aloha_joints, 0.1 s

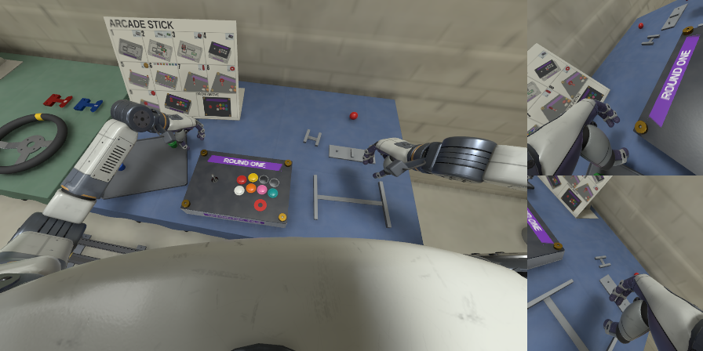R joints 6 102 -36 138 37 -38 65, 384 -337 162, 0 0 -100, 99 15 0, 32, tips 15 23 124, 24 70 125, 6 71 125, -10 40 66, -21 39 59. L joints 27 41 -29 99 58 -67 -14, 559 226 97, 0 0 -100, -75 66 0, 46, tips 15 -16 125, 23 -77 126, 7 -77 125, -10 -40 66, -21 -39 60. Torso joints 695. Base. Head -3 62. Camera 114 -3 648, 47 -2 -88, -5 -100 0
[0.479, 0.720, -0.498, 1.727, 1.011, -1.171, -0.249, 0.48, 0.015, -0.016, 0.125, 0.023, -0.077, 0.126, 0.007, -0.077, 0.125, -0.010, -0.040, 0.066, -0.021, -0.039, 0.060, 0.102, 1.775, -0.627, 2.408, 0.642, -0.655, 1.129, 0.34, 0.015, 0.023, 0.124, 0.024, 0.070, 0.125, 0.006, 0.071, 0.125, -0.010, 0.040, 0.066, -0.021, 0.039, 0.059, 0.695, 0.000, 0.000, 0.000, -0.050, 1.081]

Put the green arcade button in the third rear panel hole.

[0.519, 0.745, -0.470, 1.572, 1.113, -1.146, -0.410, 0.48, 0.015, -0.016, 0.125, 0.023, -0.077, 0.126, 0.007, -0.077, 0.125, -0.010, -0.040, 0.066, -0.021, -0.039, 0.060, 0.102, 1.774, -0.627, 2.407, 0.642, -0.655, 1.128, 0.33, 0.015, 0.023, 0.124, 0.024, 0.070, 0.125, 0.006, 0.070, 0.125, -0.010, 0.040, 0.066, -0.021, 0.039, 0.059, 0.695, 0.000, 0.000, 0.000, -0.051, 1.080]
